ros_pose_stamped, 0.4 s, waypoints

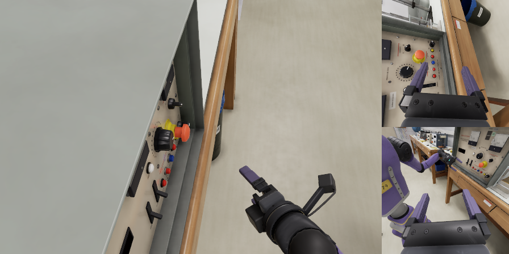R 359 -64 1134, -27 95 -12, 94 29 19, 68. L 342 388 1014, 90 -21 -38, -40 -10 -91, 68. Camera 101 650 1563, 59 -35 -73, -57 -82 -7
right_pose: {position: {x: 0.3592, y: -0.0644, z: 1.1338}, orientation: {x: -0.393, y: -0.638, z: -0.447, w: 0.489}}
right_gripper: {position: 0.0680}
left_pose: {position: {x: 0.3416, y: 0.3880, z: 1.0136}, orientation: {x: -0.575, y: 0.599, z: -0.467, w: 0.305}}
left_gripper: {position: 0.0680}

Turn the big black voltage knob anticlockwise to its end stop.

right_pose: {position: {x: 0.3594, y: -0.0645, z: 1.1335}, orientation: {x: -0.392, y: -0.638, z: -0.447, w: 0.489}}
left_pose: {position: {x: 0.3988, y: 0.3910, z: 1.0089}, orientation: {x: -0.228, y: 0.836, z: -0.104, w: 0.489}}
